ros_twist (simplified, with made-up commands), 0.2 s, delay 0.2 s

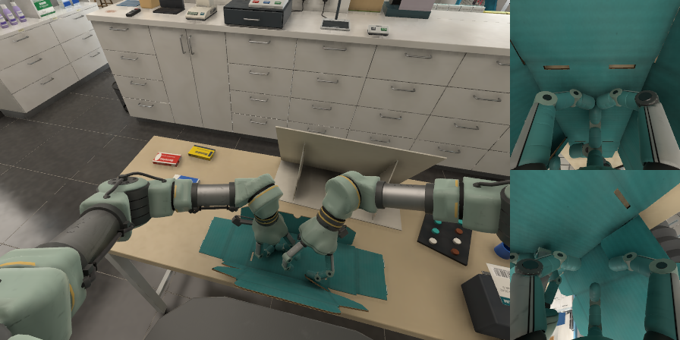R 383 -24 49, -42 30 -85, -90 -22 37, 44, tips 0 -30 132, 26 15 133, -26 15 133. L 447 44 -1, -2 -18 -98, 88 46 -10, 6, tips 0 11 128, 8 -5 128, -11 -6 131. Base. Camera 105 19 668, 68 16 -71, 23 -97 0

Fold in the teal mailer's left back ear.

right_twist: {linear: {x: 0.025, y: -0.040, z: 0.017}, angular: {x: -0.17, y: -0.61, z: 0.02}}
right_gripper: {position: 0.045}
right_thumb: {thumb_x: 0.000, thumb_y: 0.000, thumb_z: 0.000}
right_index: {index_x: 0.000, index_y: 0.000, index_z: 0.000}
right_middle: {middle_x: 0.000, middle_y: 0.000, middle_z: 0.000}
left_twist: {linear: {x: 0.000, y: 0.000, z: 0.000}, angular: {x: 0.00, y: 0.00, z: 0.00}}
left_gripper: {position: 0.013}
left_thumb: {thumb_x: 0.000, thumb_y: 0.000, thumb_z: 0.000}
left_index: {index_x: 0.000, index_y: 0.000, index_z: 0.000}
left_middle: {middle_x: 0.000, middle_y: 0.000, middle_z: 0.000}
cmd_vel: {linear: {x: 0.000, y: 0.000}, angular: {z: 0.00}}
